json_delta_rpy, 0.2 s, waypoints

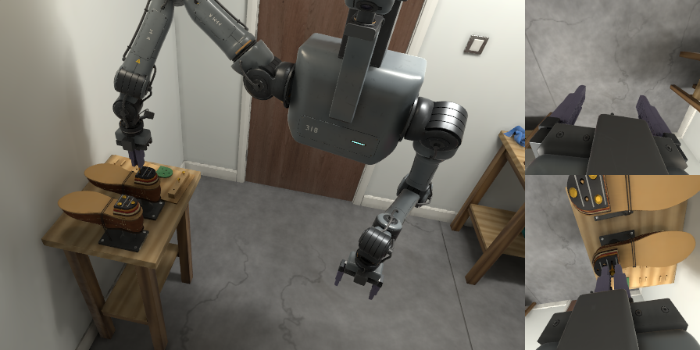R 243 -580 241, 0 0 -100, 22 -98 0, 10. L 260 188 78, 0 0 -100, 0 -100 0, 94. Base. Camera 956 88 1014, -72 -24 -65, -39 92 9

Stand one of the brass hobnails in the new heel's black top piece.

{"right": {"position": {"x": 0.0, "y": 0.0, "z": -5.0}, "grip": 0.00}, "left": {"position": {"x": 0.0, "y": 0.1, "z": 0.0}}, "base": {"forward": -0.1, "left": 0.0, "turn_left": 0.0}}
